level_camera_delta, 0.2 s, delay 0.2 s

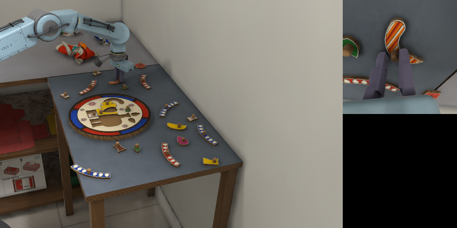R -180 807 1572, -1 100 0, -73 0 68, 18. Base. Camera 831, 3 53 85, 100 -6 0

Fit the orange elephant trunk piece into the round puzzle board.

R500500500500500500482
